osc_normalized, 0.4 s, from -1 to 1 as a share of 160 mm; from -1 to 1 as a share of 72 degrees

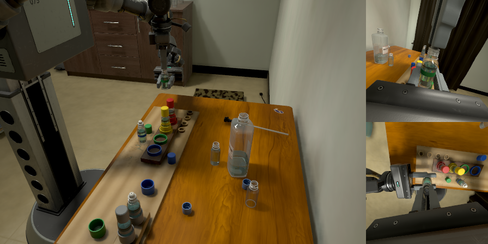R 439 134 227, 0 0 -100, 38 -93 0, 11. L 442 116 156, 17 -98 0, -98 -17 1, 29. Base. Camera 794 -728 590, -26 79 -55, 95 31 -2

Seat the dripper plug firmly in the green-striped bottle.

[0.000, -0.001, -0.012, 0.001, -0.001, 0.006, 0.88, 0.000, 0.000, 0.000, 0.000, 0.000, 0.000, 0.65, 0.000, 0.000, 0.000]
